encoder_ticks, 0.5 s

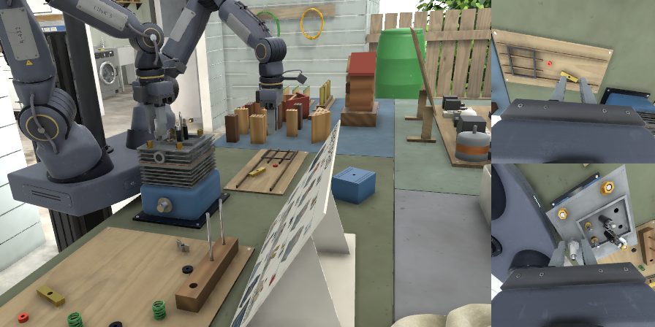R joints -35 13 13 125 -19 59 165, 256 -45 210, 0 -1 -100, 97 -25 0, 30. L joints 12 25 16 104 -32 57 -147, 446 242 154, 0 0 -100, 22 -98 0, 26. Torso joints 524. Base. Camera 926 -806 462, -45 82 -34, 88 47 -5
1652,2191,2197,3474,1830,2725,3924,30,2190,2332,2227,3229,1682,2700,380,26,524,0,0,2048

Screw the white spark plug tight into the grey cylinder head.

1696,2190,2241,3473,1825,2728,3803,29,2190,2331,2227,3228,1683,2701,380,26,524,0,0,2048
